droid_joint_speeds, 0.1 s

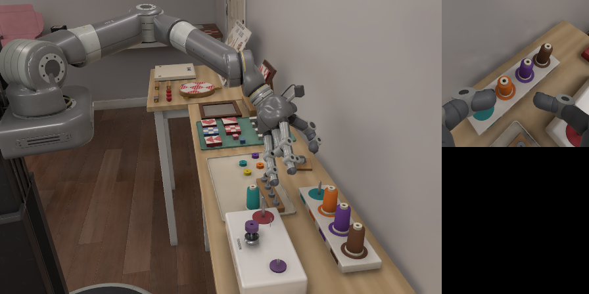R joints -45 84 -81 114 97 41 53, 661 -260 1027, 44 -58 -68, -80 -60 0, 45, tips 0 -36 158, 30 122 159, 0 33 160, -30 122 159. Torso joints 868. Base. Camera 240 -997 1485, 23 86 -46, 96 -28 -4

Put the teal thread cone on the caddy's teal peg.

[-0.56, -0.01, 0.00, 0.62, 0.10, -0.14, 0.11, 0.70, 0.000, 0.000, 0.000, 0.000, 0.000, 0.000, 0.000, 0.000, 0.000, 0.000, 0.000, 0.000, 0.000, 0.000, 0.000, 0.00]
